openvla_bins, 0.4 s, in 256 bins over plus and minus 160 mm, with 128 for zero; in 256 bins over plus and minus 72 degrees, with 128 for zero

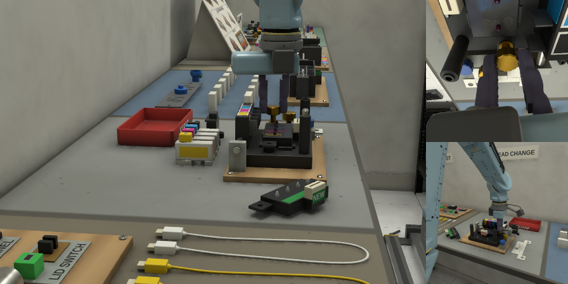R 109 -60 1012, 1 96 27, -100 1 -2, 20. Base. Camera 1141, -1 -96 -27

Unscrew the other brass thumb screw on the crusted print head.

129 129 124 128 163 138 126 128 128 128
